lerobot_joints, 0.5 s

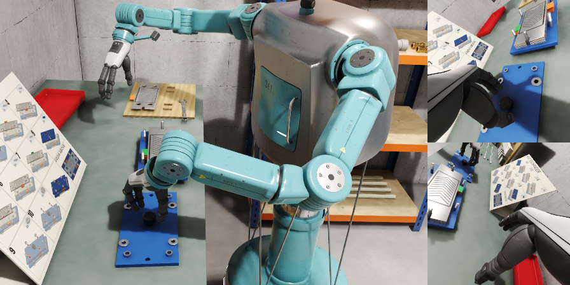R joints 71 67 -51 108 86 -68 -5, 520 -291 142, 0 0 -100, 76 65 0, 96, tips 15 -12 123, 21 106 124, 4 106 125. L joints 62 33 -40 79 77 -78 -35, 581 184 46, -5 -2 -100, -44 90 1, 53, tips 15 -14 124, 23 -81 125, 6 -82 125. Torso joints 246. Base. Camera 799 901 635, -40 -78 -49, -90 43 5
{"right_j1.pos": 71.2, "right_j2.pos": 66.5, "right_j3.pos": -51.3, "right_j4.pos": 107.5, "right_j5.pos": 85.8, "right_j6.pos": -67.5, "right_j7.pos": -4.7, "right_grip.pos": 100, "right_thumb_x.pos": 15.4, "right_thumb_y.pos": -11.9, "right_thumb_z.pos": 123.0, "right_index_x.pos": 20.8, "right_index_y.pos": 105.7, "right_index_z.pos": 124.0, "right_middle_x.pos": 4.2, "right_middle_y.pos": 106.2, "right_middle_z.pos": 125.5, "left_j1.pos": 62.4, "left_j2.pos": 33.0, "left_j3.pos": -40.4, "left_j4.pos": 79.2, "left_j5.pos": 76.6, "left_j6.pos": -78.3, "left_j7.pos": -35.0, "left_grip.pos": 55, "left_thumb_x.pos": 15.3, "left_thumb_y.pos": -13.6, "left_thumb_z.pos": 124.1, "left_index_x.pos": 23.0, "left_index_y.pos": -81.0, "left_index_z.pos": 125.3, "left_middle_x.pos": 5.9, "left_middle_y.pos": -81.6, "left_middle_z.pos": 124.7, "t1.pos": 246.2, "forward.pos": 0.0, "left.pos": 0.0, "turn_left.pos": 0.0}

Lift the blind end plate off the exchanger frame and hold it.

{"right_j1.pos": 71.3, "right_j2.pos": 66.6, "right_j3.pos": -51.3, "right_j4.pos": 107.5, "right_j5.pos": 85.8, "right_j6.pos": -67.6, "right_j7.pos": -4.7, "right_grip.pos": 100, "right_thumb_x.pos": 15.3, "right_thumb_y.pos": -12.0, "right_thumb_z.pos": 123.0, "right_index_x.pos": 20.8, "right_index_y.pos": 106.1, "right_index_z.pos": 124.1, "right_middle_x.pos": 4.1, "right_middle_y.pos": 105.4, "right_middle_z.pos": 125.2, "left_j1.pos": 66.4, "left_j2.pos": 32.0, "left_j3.pos": -41.2, "left_j4.pos": 98.2, "left_j5.pos": 66.6, "left_j6.pos": -83.0, "left_j7.pos": -2.9, "left_grip.pos": 100, "left_thumb_x.pos": 15.1, "left_thumb_y.pos": 12.1, "left_thumb_z.pos": 123.4, "left_index_x.pos": 23.5, "left_index_y.pos": -103.6, "left_index_z.pos": 125.0, "left_middle_x.pos": 6.2, "left_middle_y.pos": -106.3, "left_middle_z.pos": 125.1, "t1.pos": 246.1, "forward.pos": 0.1, "left.pos": 0.1, "turn_left.pos": 0.0}
